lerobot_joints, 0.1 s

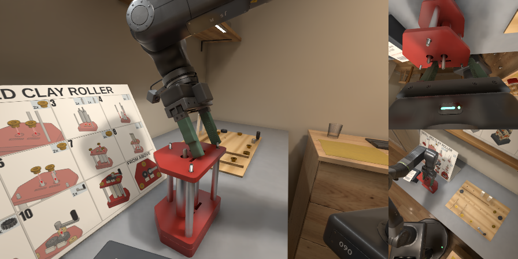R joints 20 38 73 12 96 18, 466 -170 165, -36 34 -87, -64 -77 -4, 75. Torso joints 424. Base. Camera 561 150 291, -20 -94 -28, -98 19 4
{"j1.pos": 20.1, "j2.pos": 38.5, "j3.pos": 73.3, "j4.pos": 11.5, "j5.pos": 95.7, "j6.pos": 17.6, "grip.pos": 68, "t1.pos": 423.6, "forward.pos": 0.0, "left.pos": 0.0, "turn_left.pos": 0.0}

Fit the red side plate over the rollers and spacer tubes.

{"j1.pos": 20.1, "j2.pos": 38.2, "j3.pos": 73.5, "j4.pos": 11.5, "j5.pos": 95.2, "j6.pos": 17.5, "grip.pos": 82, "t1.pos": 423.7, "forward.pos": 0.0, "left.pos": 0.1, "turn_left.pos": 0.0}
